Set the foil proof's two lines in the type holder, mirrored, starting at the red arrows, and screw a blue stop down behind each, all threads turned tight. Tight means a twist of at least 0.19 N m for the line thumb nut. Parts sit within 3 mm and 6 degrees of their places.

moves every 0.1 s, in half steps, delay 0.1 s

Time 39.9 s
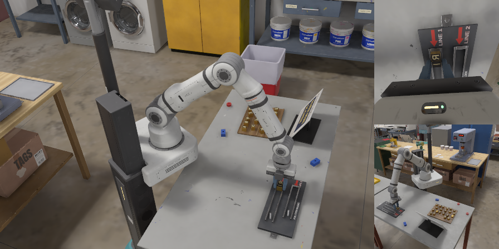C537 R577806523500600500591500458031e529670547

R500496500
R500488500
R499472504
R498450512500496500500
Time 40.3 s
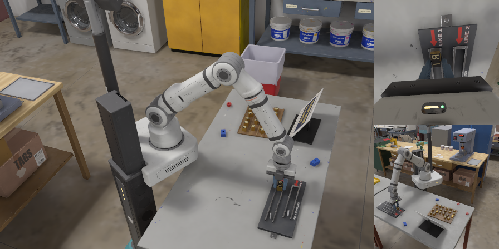C537 R577805523500600500591500458027e528670547

R497440535500488500500
R497442566500476500500
R494456599499466502500
R494474620499458502500
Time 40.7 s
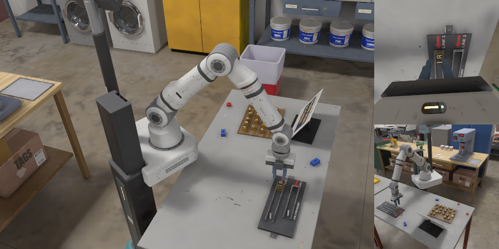C537 R577794530500600500594500466027e523662554

R492490630500454500500
R492498632502452501500
R494500633502452501500
R493500635500452500500
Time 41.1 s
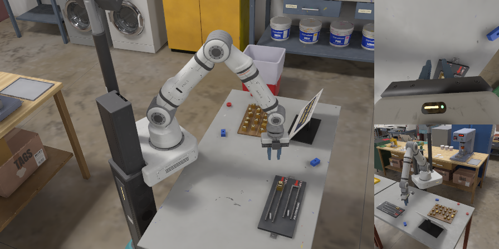C537 R575791556500600499600500497027e521656568

R493500635500452500500
R493500635502452501500
R494502633502452501500
R494502633502452501500
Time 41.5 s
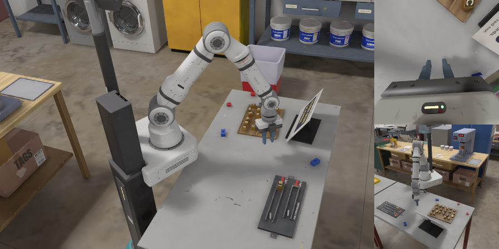C537 R574791584500600499595500532027e521655583

R493500635502454501500
R493498635502454501500
R492500630502454501500
R494500626503454499500
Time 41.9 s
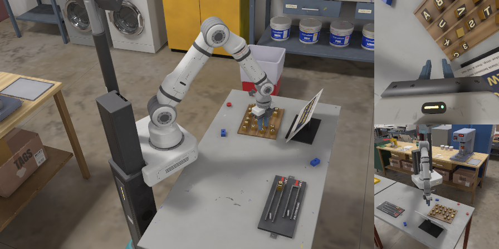C537 R573791611500600499579501561027e520656598

R494504612501460498500
R494510593500466500500
R496518568502476501500
R498524544502486501500
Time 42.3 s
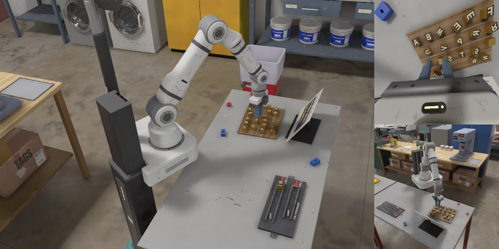C537 R572792635500600499558500582027e519659610

R499526521502492501500
R501524509
R501520503
R500512500
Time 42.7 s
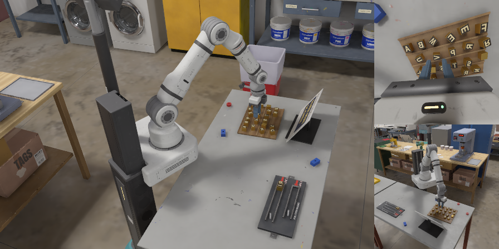C537 R572797641500600500551500586027e522663615

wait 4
R500500500
hold
hold
R500504500
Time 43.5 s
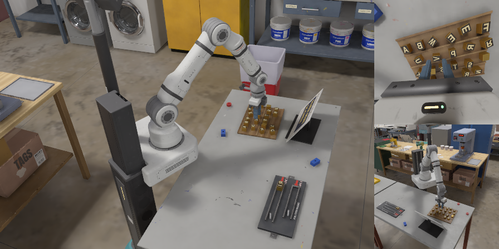C537 R572798641500600500552500586027e523664615

R500512500
R500522500
R500530500
R500530500
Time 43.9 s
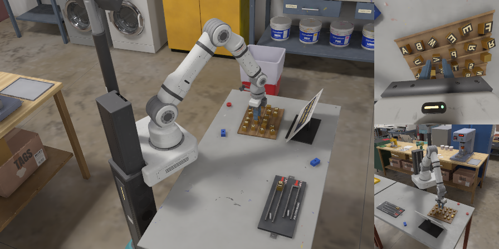C537 R572801641500600500552500586027e524666616

R498526499
R500516500
hold
hold
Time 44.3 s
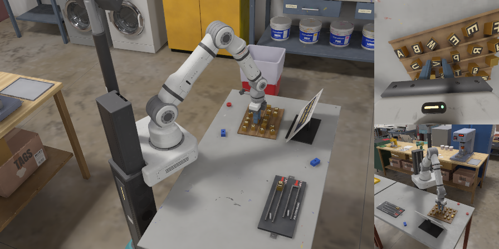C537 R572806641500600500552500586027e526669617

R500500500500500500484
hold
hold
hold
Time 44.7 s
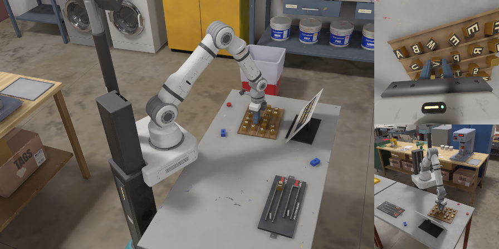C537 R572807641500600500552500586022e527669617

hold
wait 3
R499492497
R499480497
R500454494500502500500
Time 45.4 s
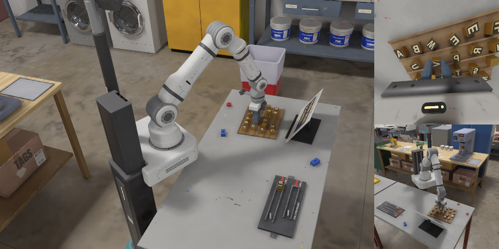C537 R572806641500600500552500586021e526669617

R501434485500506500500
R501424458500514500500
R501432427500524500500
R504452394500536500500
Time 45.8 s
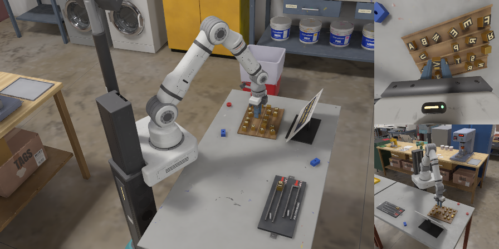C537 R572793635500600500557500582021e521661612

R505474373498544499500
R505490365498546499500
R505498365500546500500
R506500363500546500500
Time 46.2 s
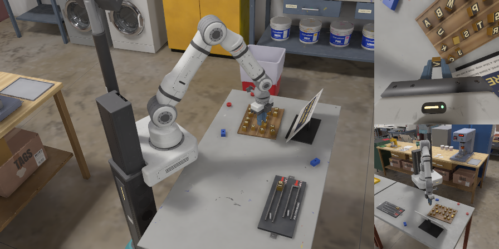C537 R573788609501600500579499561021e518654598

R504500362497546501500
R504500362497546501500
R504500362498548499500
R506500363500548500500
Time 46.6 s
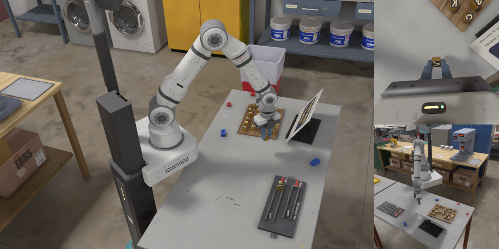C537 R573788581500600500595500532021e518653583

R506500363500546500500
R506500363498546499500
R506500363497546501500
R505500365497546501500
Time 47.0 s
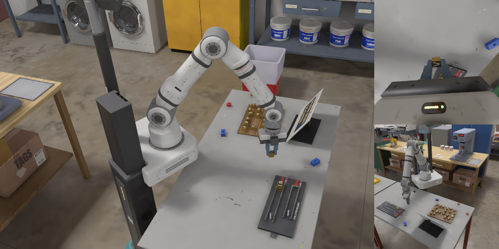C537 R574788553500600500600500498021e519654568

R506504367498546499500
R504512381498540499500
R505518398500534500500
R503528427500524500500
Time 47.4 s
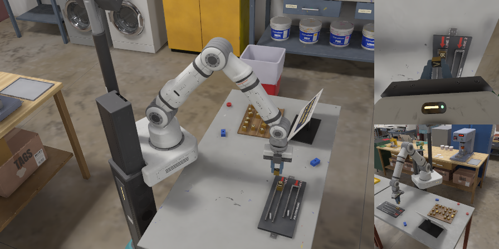C537 R574789528500600500595500468021e519658555

R503534453498516499500
R502536475498508499500
R501536490
R501532498500502500500
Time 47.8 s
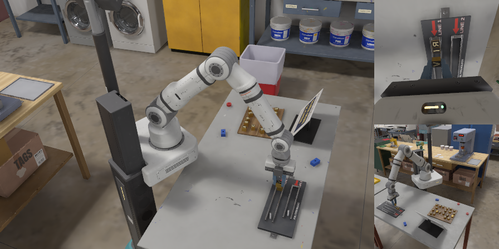C537 R575796518500600500591500458021e523664547

R502524501
R500514500
R500508500
hold
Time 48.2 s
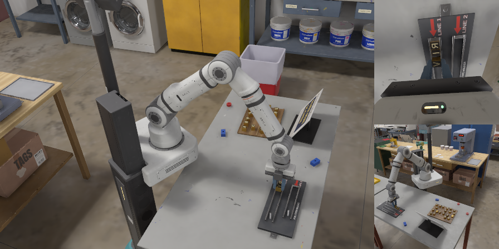C537 R575801518500600500591500458021e525667546

hold
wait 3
R500502500
R500508500
R500514500
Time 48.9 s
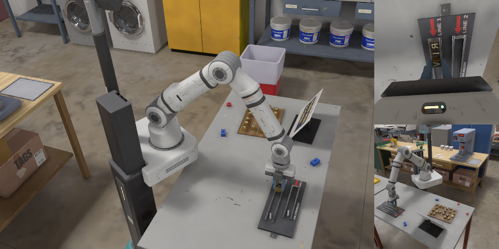C537 R575801518500600500591500458021e525668545

R500518500
R501516503
R501512504
R501506504
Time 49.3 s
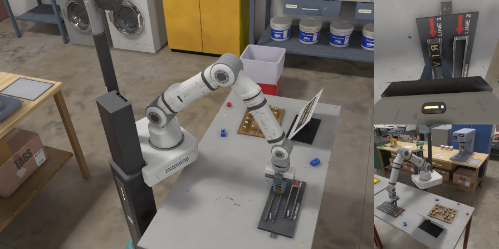C537 R575805519500600500591500458021e527670545

R501504503
hold
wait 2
R500502500500500500510
R500502500500500500506
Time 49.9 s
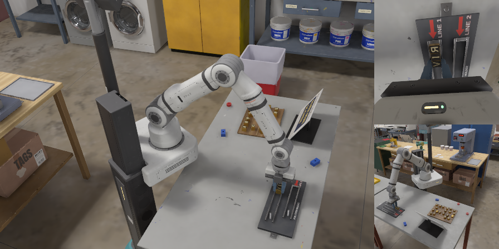C537 R575805519500600500591500458021e528670545

hold
R500500500
R500494500
R500486500
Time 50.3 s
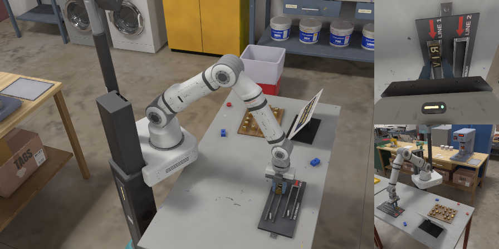C537 R575806519500600500591500458027e528671545

R498470506
R497448514500498500500
R496438539500494500500
R495442572500490500500
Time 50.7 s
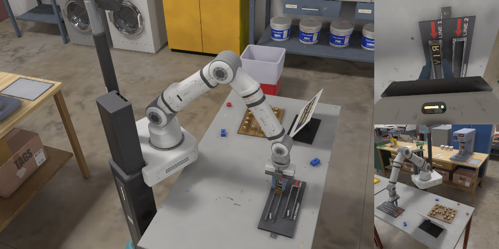C537 R575800520500600500591500458027e525666547

R492460607500486500500
R492478626500484500500
R488492635500482500500
R490498636502482501500
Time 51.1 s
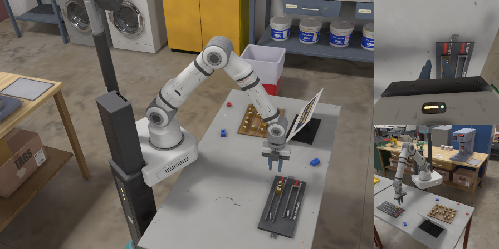C537 R574791540500600499594500467027e520658559

R490500638502482501500
R490502638502482501500
R488502637500480500500
R490500638500480500500
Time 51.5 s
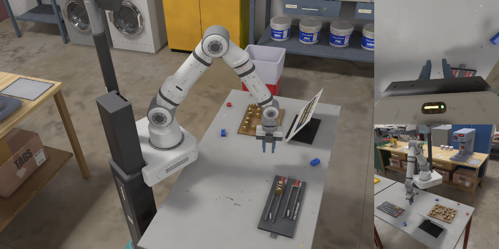C537 R572791568500600499598500479027e520654574

R490498638502482501500
R490500638502482501500
R490500636502482501500
R490500638502482501500
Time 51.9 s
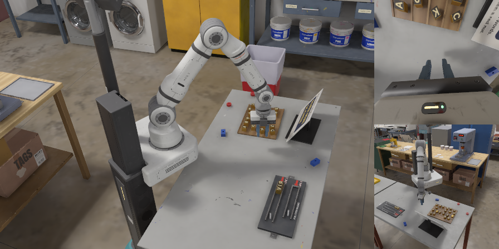C537 R570791596500600499600500493027e519654590

R490500638502482501500
R490500638502482501500
R492502637503482499500
R492504632502482501500
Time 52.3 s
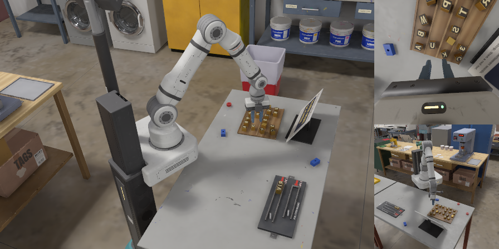C537 R568791624500600499600500506027e517656605

R492508620502484501500
R493516603502486501500
R495524577500490500500
R498532550500494500500
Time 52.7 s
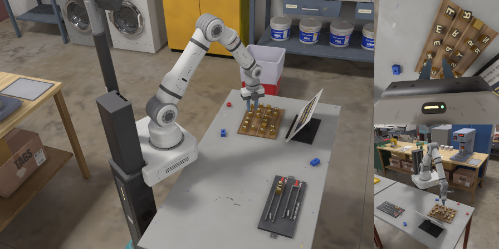C537 R566792649500600499598500517027e517661618

R499532527503496499500
R499528510503498499500
R499520502
R500512500
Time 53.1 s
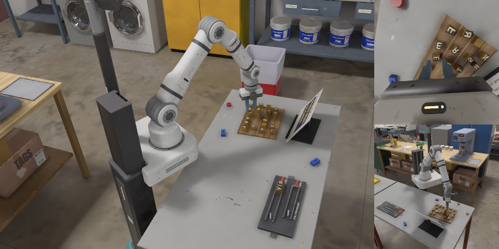C537 R566799656500600500598500521027e519666624

R500506500
hold
hold
hold
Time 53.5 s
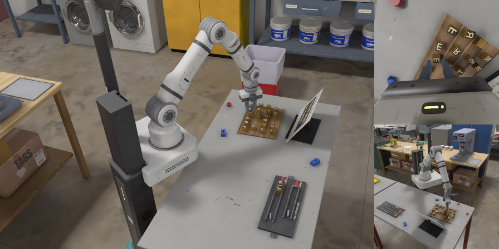C537 R566801656500600500598500521027e520667624

R500504500
R500508500
R500516500
R500522500
R500522500
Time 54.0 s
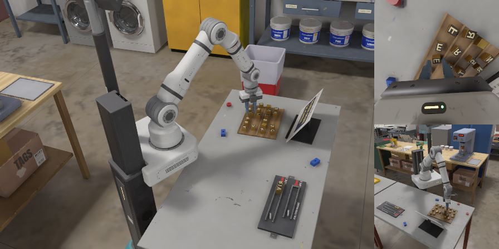C537 R566802656500600500598500521027e520668625

R500518500
R500510500
R500506500
hold
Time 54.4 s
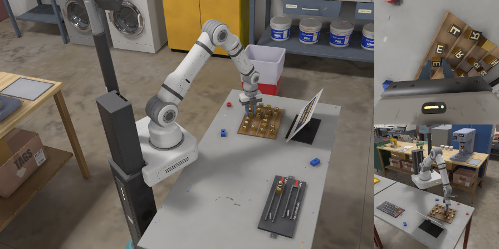C537 R566806656500600500598500521027e522670626

R500500500500502500484
hold
R500498500500500500500
hold
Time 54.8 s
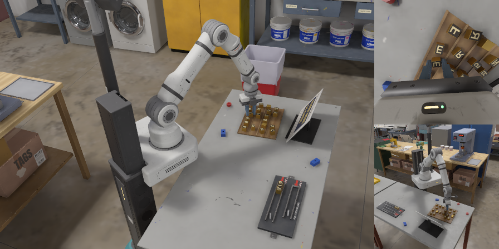C537 R566806656500600500598500520022e522670626

hold
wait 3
R501492498
R501482498
R499458496
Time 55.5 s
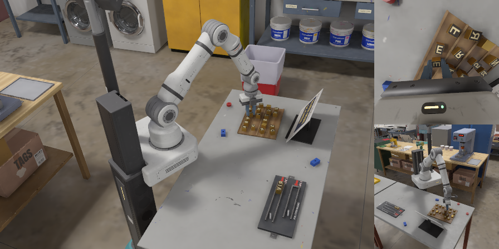C537 R566806656500600500598500520021e522670626

R500436487500502500500
R500426462500506500500
R503432434500508500500
R505450403499512502500
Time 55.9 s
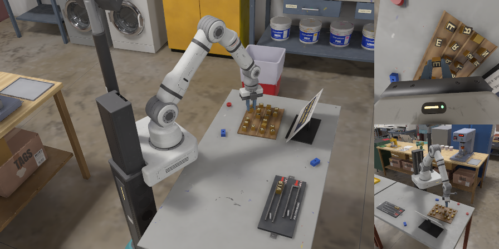C537 R566795653500600500598500518021e517663621

R508470382499516502500
R507488372500516500500
R508496368498516499500
R508500368498516499500
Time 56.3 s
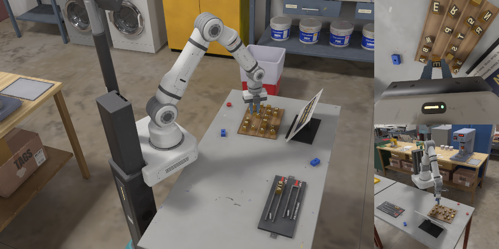C537 R567788631500600501600500509021e515655607

R508500368498518499500
R508500368498518499500
R508500368498516499500
R508500368500516500500
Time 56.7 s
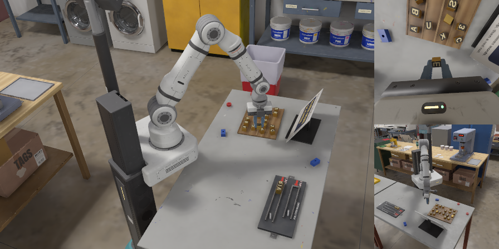C537 R568788603500600500600500496021e516652593

R506500367499518502500
R508500368497518501500
R508500368498516499500
R508500368498516499500
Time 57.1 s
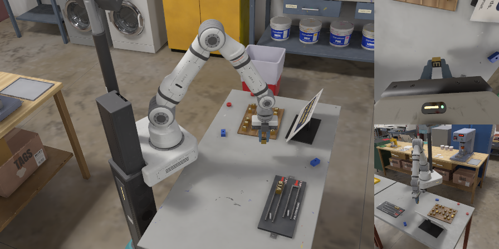C537 R570788576500600500599500484021e517652579

R509500366498518499500
R511500367498518499500
R510500368500516500500
R510502370499516502500
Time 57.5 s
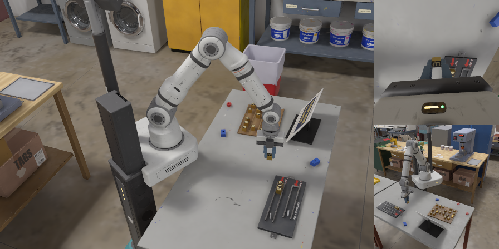C537 R571788549500600500596500472021e517654565

R508504374497516501500
R507512391498514499500
R505520411498512499500
R505528436498508499500
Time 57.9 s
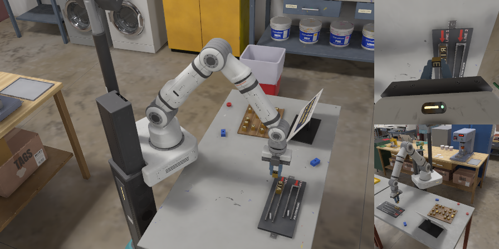C537 R572789524500600500593500462021e518659551

R505534460
R503536480500502500500
R501534492
R501530498
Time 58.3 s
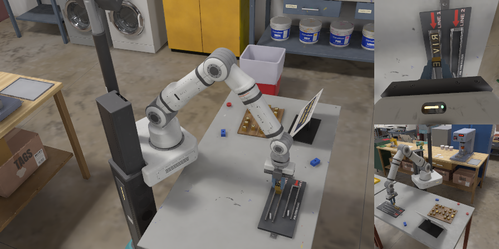C537 R573795514500600500591500458021e522665545

R502524501
R499514502
R499506502
hold
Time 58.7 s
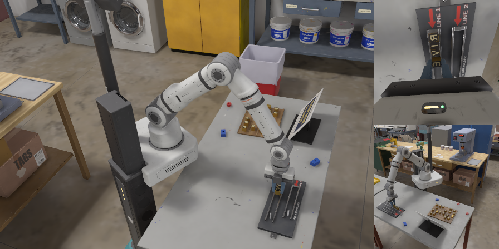C537 R573801514500600500591500458021e524668543

R500500500
hold
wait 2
R500502500
R500508500
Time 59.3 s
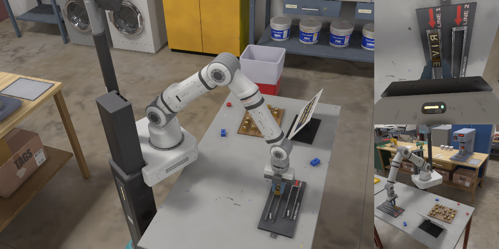C537 R573801514500600500591500458021e524668543

R500514500
R500518500
R501518503
R501514504
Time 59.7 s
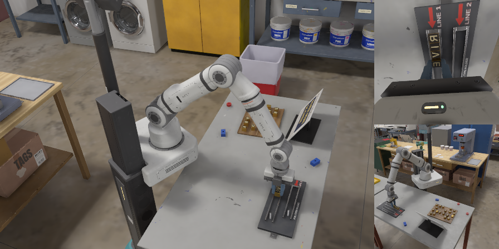C537 R573804514500600500591500458021e525669542

R501508504
hold
hold
hold
R502502501500500500510
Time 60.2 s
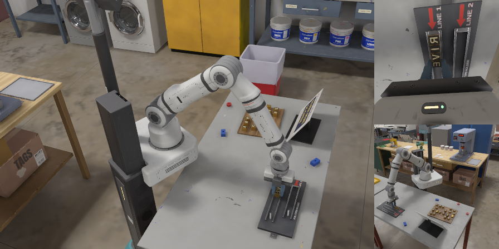C537 R573805515500600500591500458021e526670542

R502502501500500500506
R500502500
hold
R498494499
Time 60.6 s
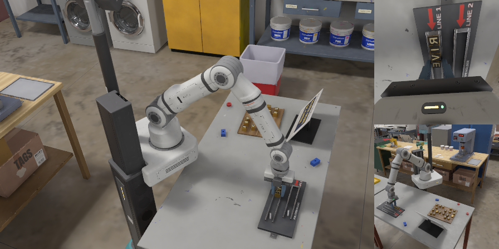C537 R573806515500600500591500458027e527671542

R500488500
R500470506
R503448516
R508436540500502500500
